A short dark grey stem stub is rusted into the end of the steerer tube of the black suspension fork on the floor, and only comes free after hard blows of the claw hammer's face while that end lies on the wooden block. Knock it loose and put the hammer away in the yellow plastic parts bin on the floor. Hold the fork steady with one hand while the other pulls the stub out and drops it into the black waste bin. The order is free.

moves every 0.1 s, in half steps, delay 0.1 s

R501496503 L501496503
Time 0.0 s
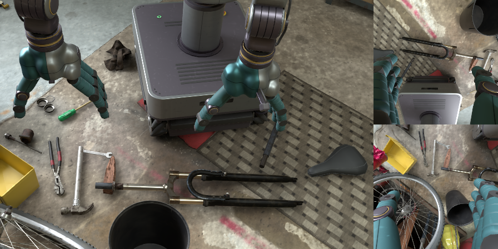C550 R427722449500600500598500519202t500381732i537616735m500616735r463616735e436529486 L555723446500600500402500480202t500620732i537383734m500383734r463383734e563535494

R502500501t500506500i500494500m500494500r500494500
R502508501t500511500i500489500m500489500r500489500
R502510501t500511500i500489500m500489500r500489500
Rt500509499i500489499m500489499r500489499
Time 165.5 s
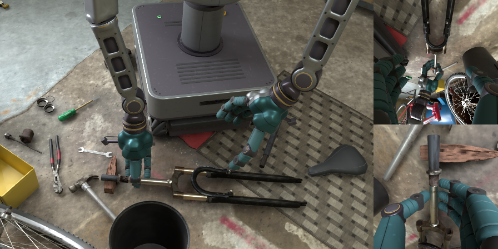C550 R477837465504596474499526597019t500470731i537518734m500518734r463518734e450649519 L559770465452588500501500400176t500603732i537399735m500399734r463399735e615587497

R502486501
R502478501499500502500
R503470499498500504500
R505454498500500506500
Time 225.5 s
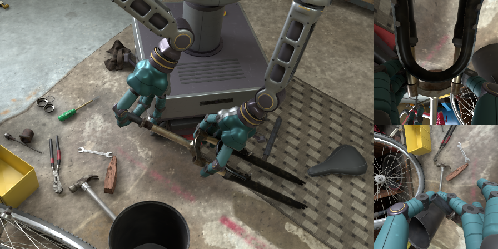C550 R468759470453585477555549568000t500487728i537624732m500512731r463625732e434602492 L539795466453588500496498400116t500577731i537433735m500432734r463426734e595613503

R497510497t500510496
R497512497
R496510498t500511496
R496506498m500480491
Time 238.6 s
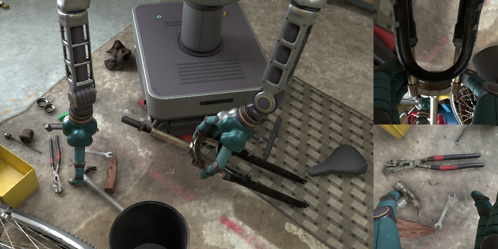C550 R414842491483598496480500598202t500379732i537664707m500616735r463664707e437651531 L539797467453588501496499400116t500577732i537434734m500433734r463426734e594616504

R492500520
R491500527t500504502
R491502533t500505502
R488504540498502499500t500506502
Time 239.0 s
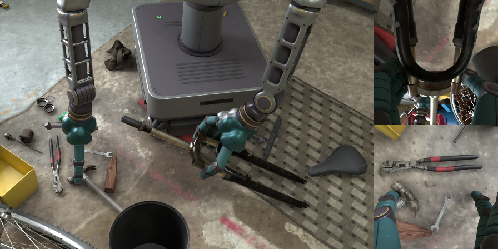C550 R413843494483598495479502598202t500377731i537664707m500616735r463664707e436651533 L539797467453588501496499400116t500577732i537434734m500433734r463426734e594616504

R484504545494502498500t500506502
R482500549t500506502
R483502551497500497500t500505502m500501500
R483508551492500494500
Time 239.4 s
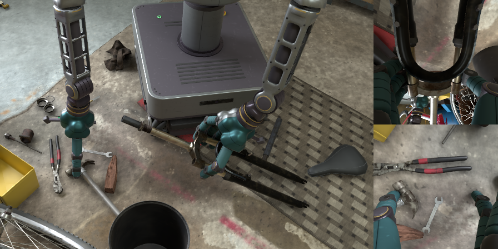C550 R410844502484598494480503598202t500381732i537664707m500617734r463664707e432651536 L539797467453588501496499400116t500577732i537434734m500433734r463426734e594616504

R485514548486500492500
R487514542486500492500
R489516532t500501500
R492518519486498497500
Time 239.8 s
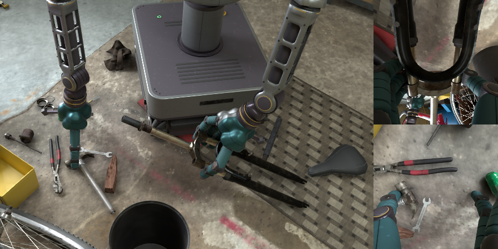C550 R407843511486599493481504598202t500383733i537664707m500614736r463664707e425649541 L539797467453588501496499400116t500578732i537434734m500433734r463426734e594616504

R495520511t500499500
R498520504m500506498 L503486499
hold
hold
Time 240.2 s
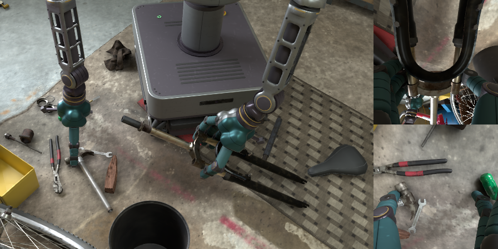C550 R405844514486599493481504598202t500381732i537664707m500617735r463664707e423649544 L539798467453588501496499400116t500577732i537434734m500433734r463426734e593616504

R504516495
hold
R503510493
R504496491491498496500 L502484501
R505480489494498498500
R505466487500498500500t500499500
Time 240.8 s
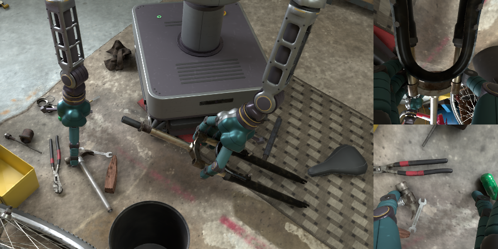C550 R406843513486599493480504598202t500381732i537664707m500618734r463664707e422649545 L539798467454589501496499400116t500577732i537434734m500433734r463426734e593616504

R502460490504494502500t500505499m500494500e480466470
R507468492504486500500t500511499m500488500
R510478496503480499500m500488500
R513484499503476499500t500510500m500489500
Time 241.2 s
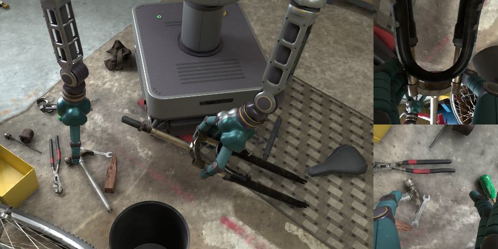C550 R407837511486599494473502596191t500389732i537664707m500608735r463664707e417643541 L539797467453588501496499400116t500577732i537434734m500433734r463426734e593616504

R512486496503476499500t500508500m500489500
R514488497502476501500t500507500m500489500
R514488497502476501500t500506500m500489500
R513488499502476501500t500507500m500489500
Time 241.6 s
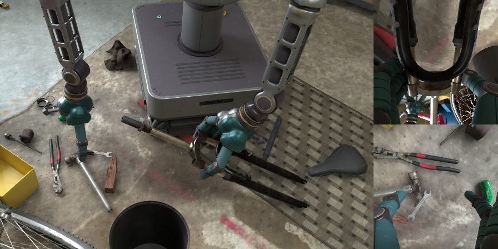C550 R410836510487599493457500590168t500398732i537664707m500595735r463664707e416640539 L539797467453588501496499400116t500577732i537434734m500433734r463426734e594616504

R510488496501476498500t500507500m500488500
R514488497501476498500t500508500m500489500
R512488496502478501500t500508500m500488500
R516488498502478501500t500508500m500488500
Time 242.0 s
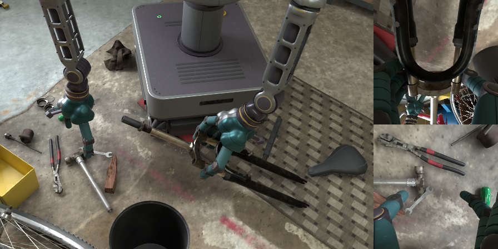C550 R412834509488599492442500581147t500406732i537664707m500581735r463664707e415639537 L539797467453588501496499400116t500577732i537434734m500433734r463426734e594616504

R512490496502476501500t500509500m500488500
R510488497503476499500t500509500m500488500
R512488496503476499500t500510500m500488500
R512488496500476500500t500510500m500488500
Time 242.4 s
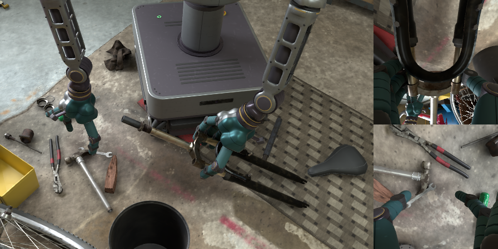C550 R415832508489599492428498570123t500416732i537664707m500567735r463664707e416637534 L539797467453588501496499400116t500577732i537434734m500433734r463426734e594616504

R514490497500476500500t500510500m500488500
R514490497502476501500t500510500m500488500
R515488495503476499500t500510500m500488500
R512488496503478499500t500510500m500488500
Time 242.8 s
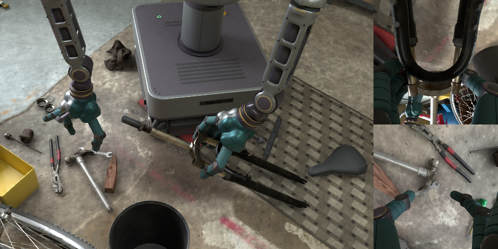C550 R418831507490599490417497556098t500427732i537664707m500553735r463664707e416635532 L539797467453588501496499400116t500577732i537434734m500433734r463426734e594616504

R510488497502478501500t500511500m500488500
R512490498502476501500t500511500m500488500
R510490496500476500500t500512500m500495500
R507492494500476500500t500512500m500496500
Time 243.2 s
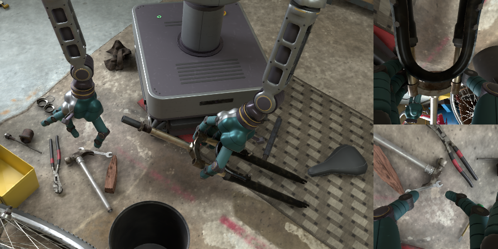C550 R420830506492599490409496541072t500439732i537664707m500538735r463664707e416633529 L539797467453588501496499400116t500577732i537434734m500433734r463426734e594616504

R504494495499476502500t500513500
R504494495499476502500t500513500
R504494495499478502500t500513499
R504494495497478501500t500503499m500496499
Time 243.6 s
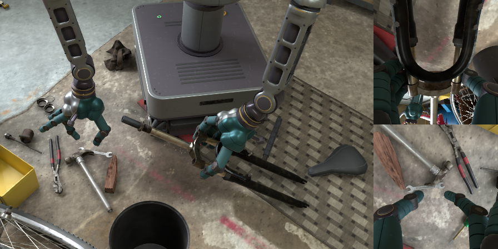C550 R421829505492599488403495524055t500453733i537664707m500536735r463664707e417633527 L539797467453588501496499400116t500577732i537434734m500433734r463426734e594616504

R504496495497476501500t500506498i500496503m500488497r500496503
R503496497497476501500t500505500i500500499m500501500r500500499
R504494495499476502500t500505499i500499501m500497499r500499501
R503494497499476502500t500500501i500503497m500507502r500503497
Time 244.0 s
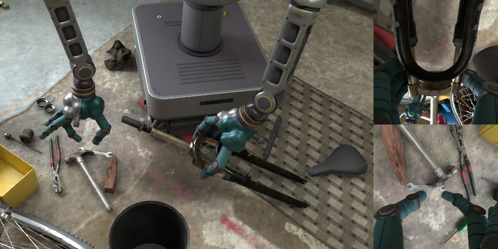C550 R422829504494599486400494507043t500460731i537662708m500531733r463662708e417633528 L539797467453588501496499400116t500577732i537434734m500433734r463426734e594616504

R502494494497476501500t500501501
R504496495497478501500i500501499m500504501r500501499
R505494493497478501500t500502500
R504494495497476501500
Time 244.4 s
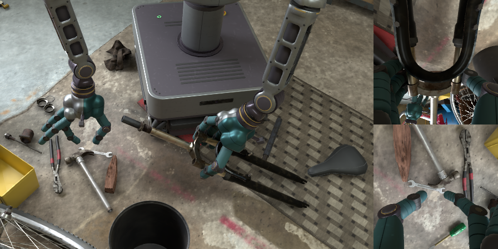C550 R422829503495599484401493490047t500461732i537664706m500536735r463664706e416632528 L539797467453588501496499400116t500577732i537434734m500433734r463426734e594616504

R502494496499476502500
R504496495499476502500
R505496493497478501500
R504494495497478501500
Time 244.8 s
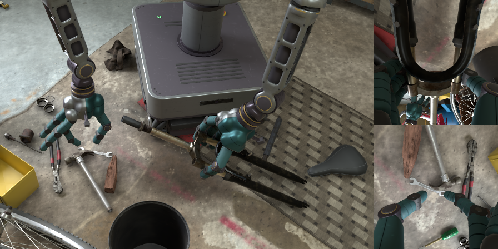C550 R423829502496598483404492472046t500461732i537665706m500536735r463664706e416632527 L539798467453588501496499400116t500577732i537434734m500433734r463426734e594616504

R502494494497476501500
R502494494499476502500
R503496497499476502500
R504494495497480501500
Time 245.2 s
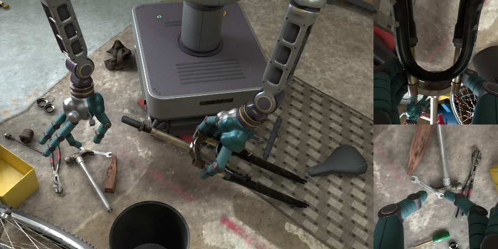C550 R424828500499598481411490456046t500461732i537664706m500536735r463664706e416632528 L539797467453588501496499400116t500577732i537434734m500433734r463426734e594616504

R499496491497482501500
R495498487497486501500
R490502481499492502500
R488504478
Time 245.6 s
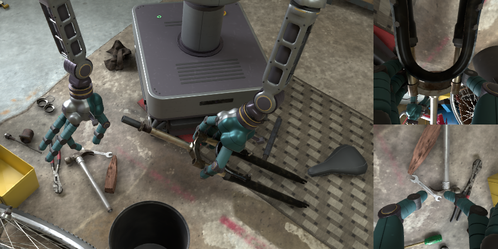C550 R423829498500598480417489446046t500461732i537664706m500536735r463664706e416633528 L539797467453588501496499400116t500577732i537434734m500433734r463426734e594616504

R486504475500500500500
R485502479
R489500485
hold
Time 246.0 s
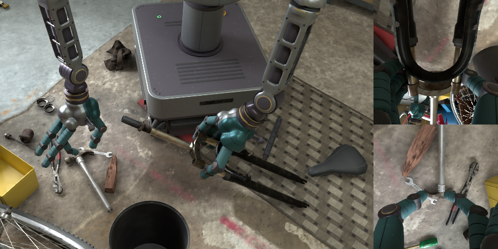C550 R421830494500598481417490445046t500461732i537664706m500536735r463664706e418634528 L539797467453588501496499400116t500577732i537434734m500433734r463426734e594616504

hold
hold
R500496500
R499498497t500503500m500497500
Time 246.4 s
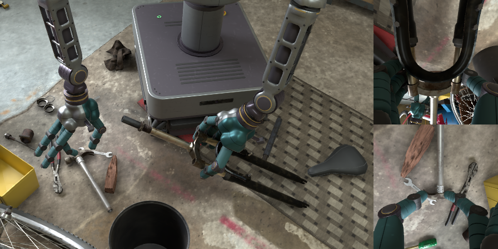C550 R420830493500598480417489445046t500461732i537664706m500536735r463664706e418635528 L539797467453588501496499400116t500577732i537434734m500433734r463426734e594616504

R492512493498500504500t500503499i500498502m500495499r500498502
R485530485498500506500t500502500i500500501m500498500r500500501
R485542483t500503499i500498502m500495499r500498501
R489542485498500504500t500507498i500494505m500491497r500493506
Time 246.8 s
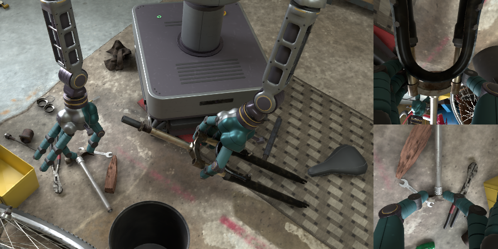C550 R418835491499598480417488445041t500464732i537664706m500533734r463664707e422639530 L539798467453588501496499400116t500577732i537434734m500433734r463426734e594616504

R494532489t500501500i500500499m500499500r500499500
R497522492t500499501i500505495m500503501r500504496
R497512497i500506494r500509492
R500508500i500507494r500509492
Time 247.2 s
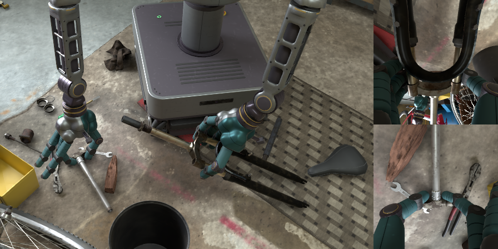C550 R417842489499598480417488445036t500466731i537658712m500531734r463656714e430649535 L539797467453588501496499400116t500577732i537434734m500433734r463426734e594616504

Ri500506494
R500502500t500502500m500498500
Rt500504500m500496500
hold
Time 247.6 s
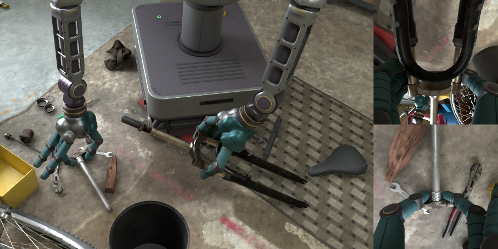C550 R417842489499598480417488445037t500466731i537658712m500531734r463660710e431650536 L539797467453588501496499400116t500577732i537434734m500433734r463426734e593616504

R500502500m500496500
Rt500503501m500496501
Rt500503501m500496501
Rt500503501m500495500
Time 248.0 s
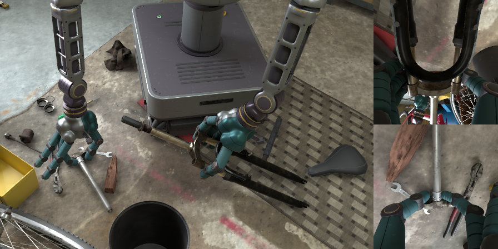C550 R418843489499598481417488445030t500469731i537657713m500527735r463660710e432651536 L539797467453588501496499400116t500577732i537434734m500433734r463426734e593616504

Rt500504500m500499499
Rt500505500
hold
Rt500505500
Rt500505500m500499500
Rt500506500
hold
Rt500506499
Rt500507499
hold
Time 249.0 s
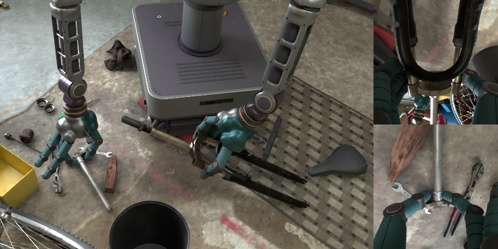C550 R418842489499598481417489445028t500471733i537657713m500528735r463660710e431650536 L539797467453588501496499400116t500577732i537434734m500433734r463426734e593616504

hold
Rt500506500
hold
Rt500506500
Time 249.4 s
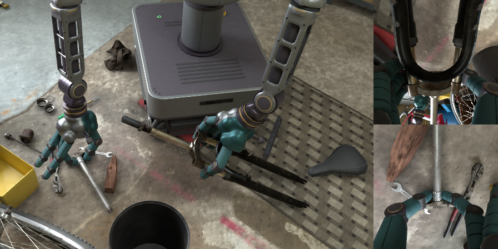C550 R418843489499598481417488445024t500475732i537657713m500527735r463660710e431650536 L539797467453588501496499400116t500577732i537434734m500433734r463426734e593616504

Rt500506499
Rt500507499
Rt500507499
Rt500506500
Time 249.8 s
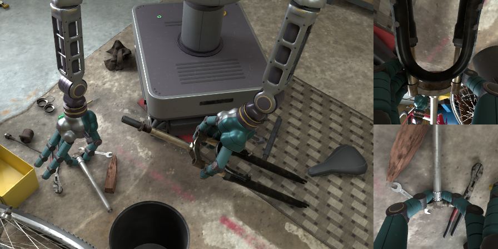C550 R418843489499598481417488445020t500478732i537657713m500527735r463660710e432651536 L539798467453588501496499400116t500577732i537434734m500433734r463426734e593616504

Rt500506500
hold
Rt500507499
Rt500508499
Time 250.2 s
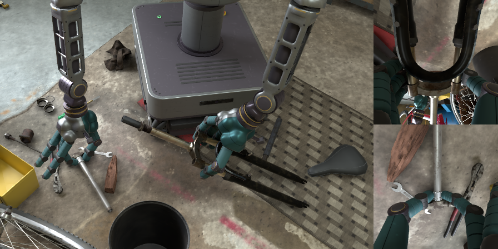C550 R418843489499598481417488445019t500480733i537657713m500528735r463660710e431650536 L539797467453588501496499400116t500577732i537434734m500433734r463426734e593616504

Rt500505498i500507494m500493498
Rt500511495i500503497m500482493r500499500
Rt500517492i500497502m500472489r500495504
Rt500520491i500490508m500470488r500491507
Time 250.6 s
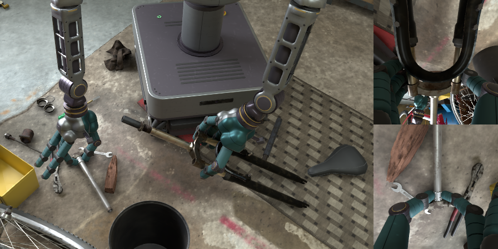C550 R418843489499598481417488445015t500483732i537659711m500526735r463659711e432651536 L539797467453588501496499400116t500577732i537434734m500433734r463426734e593616504

Ri500491507m500471488r500492506
Ri500494504r500494504
Ri500496502r500497502
Ri500498501
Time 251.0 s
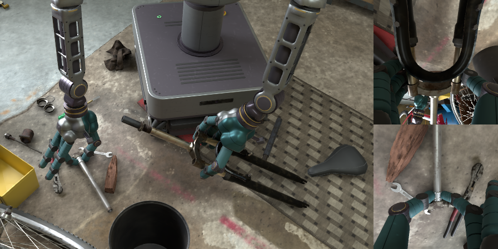C550 R418843489498598480417488445013t500483732i537645722m500525734r463643723e432651536 L539797467453588501496499400116t500577732i537434734m500433734r463426734e593616504

Rr500502498
R495498496
R495496496
R495494496
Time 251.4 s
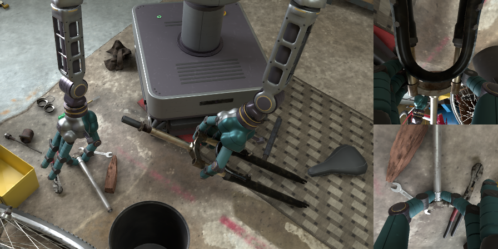C550 R418843489498598480417488445013t500483732i537637727m500525734r463636728e432651536 L539797467453588501496499400116t500577732i537434734m500433734r463426734e593616504

R496492498
R498490499
R500488500
R500486500
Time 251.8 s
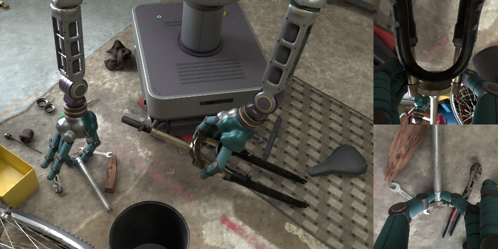C550 R417843489498598480417487445013t500484732i537637727m500525734r463634729e431650536 L539797467453588501496499400116t500577732i537434734m500433734r463426734e594616504

R500482500
R500484500t500516493i500505497m500478491r500508495
R502488501t500509497i500507496m500487496r500509494
R503488503t500504499i500508494m500491497r500511493
